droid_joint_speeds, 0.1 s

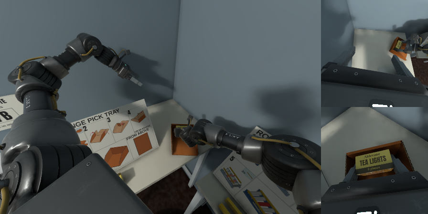R joints 84 -19 -112 69 -36 -35 -47, 584 236 48, 60 43 -67, 58 -81 0, 81. L joints 132 80 -110 87 -68 26 -108, 542 546 323, 59 -42 -69, -58 -82 0, 106. Torso joints 746. Base. Head 38 38. Camera 119 54 606, 63 48 -61, 61 -79 0

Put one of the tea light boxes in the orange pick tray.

[-0.17, 0.04, 0.13, -0.07, 0.05, -0.08, -0.26, 0.35, 0.01, 0.00, 0.00, -0.01, -0.02, 0.01, -0.01, 0.04, -0.006, 0.000, 0.000, 0.00, 0.00, 0.00]
